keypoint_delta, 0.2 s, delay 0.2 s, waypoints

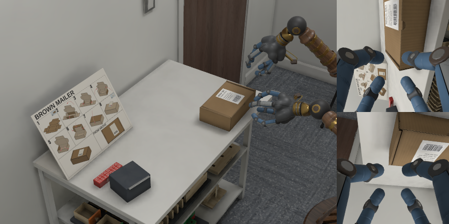R 387 1245 1998, -51 83 22, -82 -39 -42, 50, tips 0 -34 179, 35 0 179, 0 35 179, -35 0 179. L 368 1315 1770, -78 34 52, 59 66 46, 50, tips 0 35 179, 35 1 180, 0 -35 179, -35 0 179. Base. Camera 1445, -1 60 80, 100 1 0

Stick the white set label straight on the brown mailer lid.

done
